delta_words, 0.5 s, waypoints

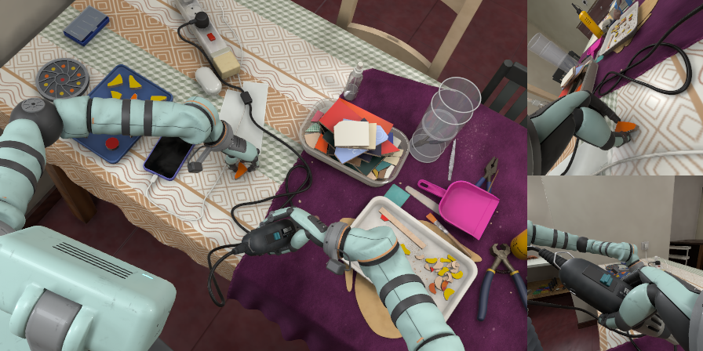R 72 995 359, -79 58 -21, -37 -18 91, 25, tips 11 16 104, 17 57 107, 2 50 105. L 28 1143 572, 0 100 0, -100 0 0, 10, tips 13 -24 105, 13 -56 105, 6 -37 57. Base. Camera 1155, 6 90 44, 100 -7 0

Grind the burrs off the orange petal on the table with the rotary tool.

R up 1 tipaway 0 close 15t503513498i500490498m501498499 L right 3 up 1 near 7 cw 36 close 10t500496499i501505499m500500500 B500500500
